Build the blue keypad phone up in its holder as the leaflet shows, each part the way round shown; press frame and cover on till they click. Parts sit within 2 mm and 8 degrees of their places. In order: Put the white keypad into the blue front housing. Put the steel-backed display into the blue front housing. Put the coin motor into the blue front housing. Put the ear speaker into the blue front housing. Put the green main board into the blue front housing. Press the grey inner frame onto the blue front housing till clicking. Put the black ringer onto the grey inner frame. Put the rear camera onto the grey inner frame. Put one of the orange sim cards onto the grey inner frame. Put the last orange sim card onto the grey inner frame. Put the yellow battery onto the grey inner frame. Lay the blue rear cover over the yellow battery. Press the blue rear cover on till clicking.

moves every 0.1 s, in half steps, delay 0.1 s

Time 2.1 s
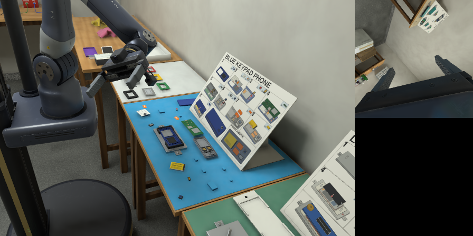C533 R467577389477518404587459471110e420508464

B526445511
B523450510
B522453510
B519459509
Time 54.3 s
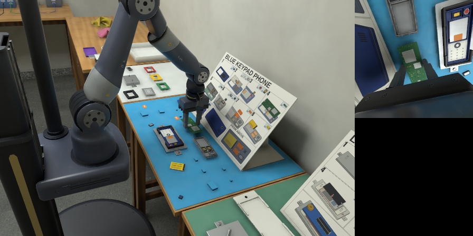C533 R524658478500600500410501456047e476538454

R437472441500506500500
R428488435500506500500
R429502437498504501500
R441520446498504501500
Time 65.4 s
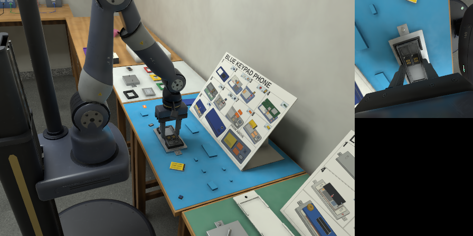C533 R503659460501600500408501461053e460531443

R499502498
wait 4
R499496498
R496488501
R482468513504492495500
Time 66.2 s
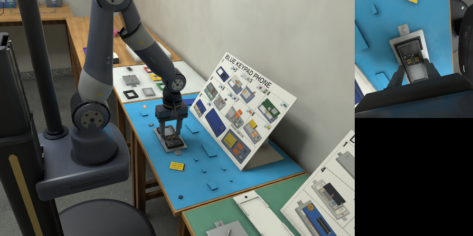C533 R503659460501600501408501462054e459531443

R463450528511484488500
R435458550520472476500
R415478567526462467500
R416500568525462466500
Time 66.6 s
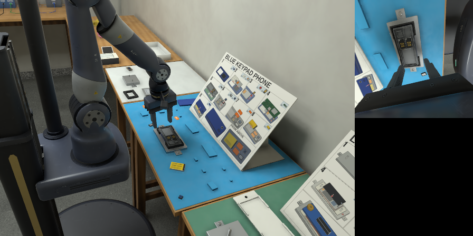C533 R493651468513598512416517448054e442528437

R433514558519470472477
R462516536511484485500
R487512516
R497506507502498499500
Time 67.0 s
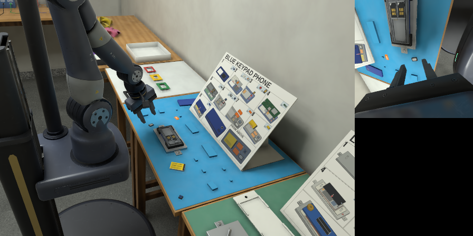C533 R481653478526593526431537438040e433528429

hold
hold
hold
hold
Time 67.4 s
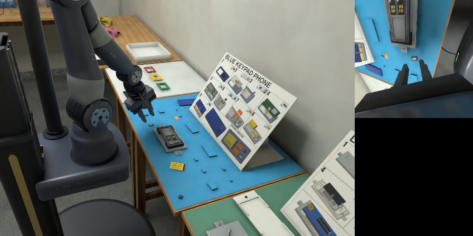C533 R481653479527593527432538437031e434528430

R502502499500500503500
R503504500496500505500
R505512504486500515500
R508520509477500523500
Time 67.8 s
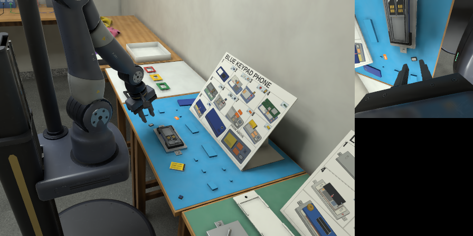C533 R481654479523594524431533436031e435528431

R511530512470502531500
R511538512467500533500
R507538507477500523500
R504532502490500510500
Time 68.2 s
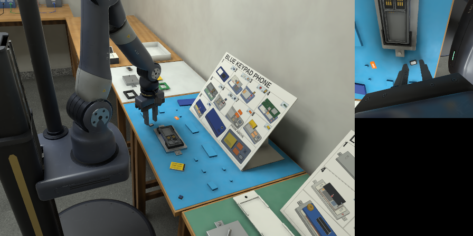C533 R484661481502600502426503432031e451530447

R500520497
R500510500
R499504498500500500500
hold
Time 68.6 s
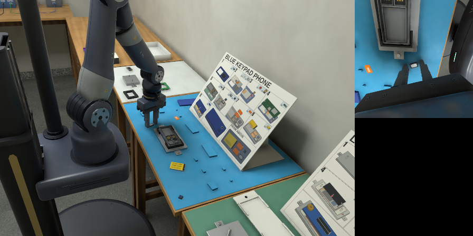C533 R484664481500600500426500432031e456531453

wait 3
R500498500
R500498500502500499488
hold
hold
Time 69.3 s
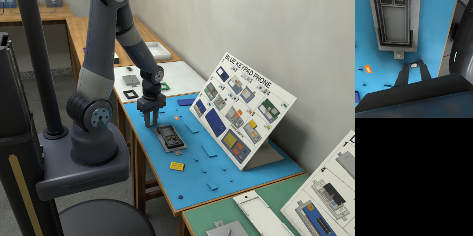C533 R484664481500600500426500432024e456531453

hold
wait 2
R502494499
R502486496500498500500
R508466487500488500500
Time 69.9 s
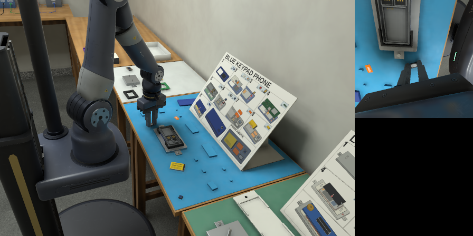C533 R484663481500600500426500432020e455531452

R518448473500472500500
R532450448500448500500
R542464431500430500500
R548478425500420500500
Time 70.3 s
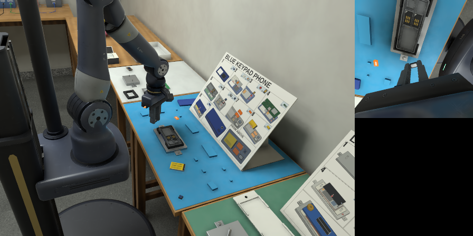C533 R489653473500600501449501414020e449529443

R550490424499416498500
R547500424497418500500
R545506425497420500500
R540520435499434498500
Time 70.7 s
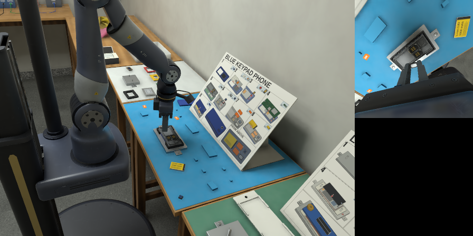C533 R499651457500600501509501400020e448528439

R531530449499450498500
R518526473497472500500
R506514491
R502506499
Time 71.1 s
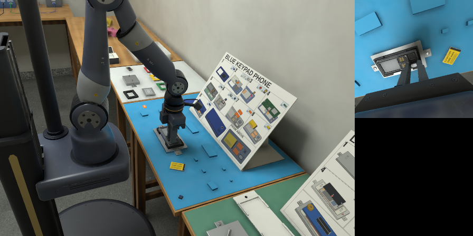C533 R505656449500600500539500408020e456530438

hold
hold
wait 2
R497502500
R497504500
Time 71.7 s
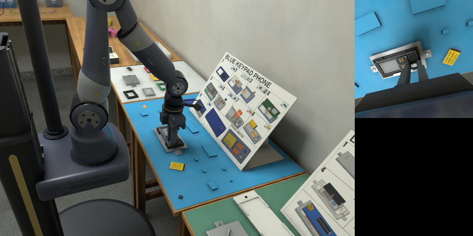C533 R505657449500600500538500408020e457530439

R499504498
R499504498
hold
R500500500
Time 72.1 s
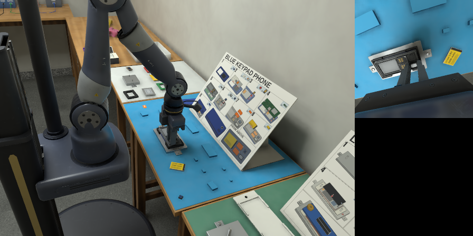C533 R504658448500600500538500408020e458530439

hold
hold
R500500500502500499503
hold
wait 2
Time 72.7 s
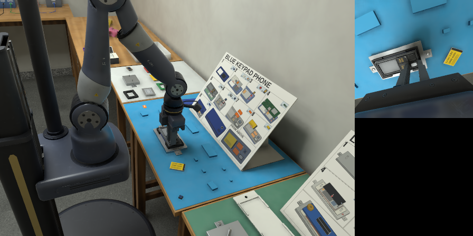C533 R504658449501600500538500408023e458530439

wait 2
R499496498
R499488496
R501468484499496498500
R503450469497490495500
R502450440493478490500
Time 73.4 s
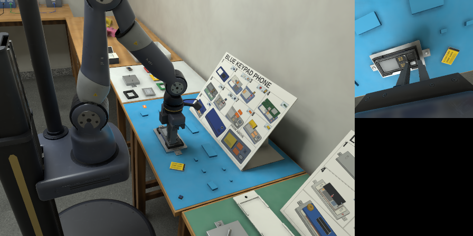C533 R504654447501600500540500408023e454529438

R504462412488466486500
R504478397484462484500
R506490389481458484500
R506500389480458485500
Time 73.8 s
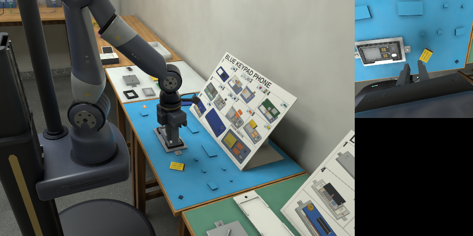C533 R505646430511599494558488420023e440528434

R507506391478460486500
R507514391476460487500
R509520394476462487500
R510524410480470489500
